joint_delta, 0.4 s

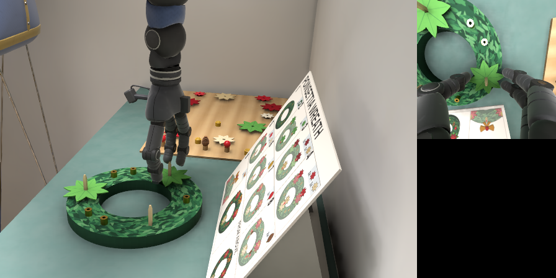R joints 103 54 -123 117 -67 -3 73, 643 -349 57, 0 0 -100, 23 97 0, 65, tips 0 -45 177, 15 43 178, -15 43 178. Torso joints 764. Base. Camera 798 -1172 476, -7 92 -40, 99 10 3

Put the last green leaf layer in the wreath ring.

R519488521505475526524501t500500500i500500500m500501500 B500500500
